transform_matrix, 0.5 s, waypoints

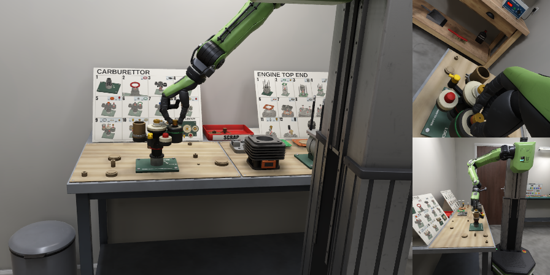R 291 -405 150, -1 -4 -100, 100 -2 -1, 13, tips 15 32 125, 24 60 125, 6 59 125, -10 40 66. Base. Camera 220 719 414, -2 -96 -27, -100 1 4
matrix: 0.022 1.000 -0.006 0.291 0.999 -0.022 -0.037 -0.405 -0.037 -0.005 -0.999 0.150; gripper: 0.013; thumb: 0.015 0.032 0.125; index: 0.024 0.060 0.125; middle: 0.006 0.059 0.125; ring: -0.010 0.040 0.066
base: 0.000 0.000 0.000

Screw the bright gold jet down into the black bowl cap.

matrix: 0.628 0.778 0.006 0.291 0.778 -0.628 -0.006 -0.406 -0.001 0.008 -1.000 0.149; gripper: 0.000; thumb: 0.017 0.049 0.119; index: 0.023 0.054 0.122; middle: 0.006 0.053 0.122; ring: -0.010 0.041 0.061
